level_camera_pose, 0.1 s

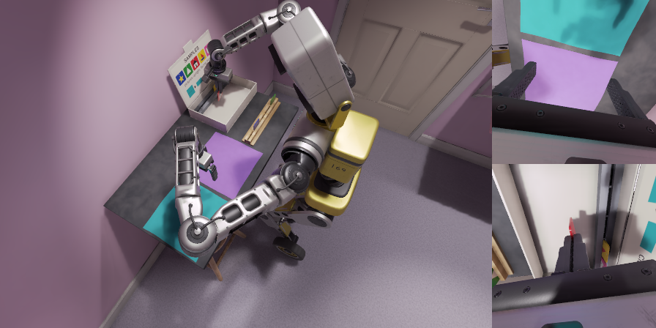R -151 817 848, -8 100 4, -94 -9 33, 2. L -194 794 423, 0 100 0, -87 0 50, 110. Base. Camera 933, -3 87 49, 100 4 0
R462704462492600504406491533002 L451699356500600500413500550110 B500500500

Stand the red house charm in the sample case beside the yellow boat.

R457706469486599508411484543003
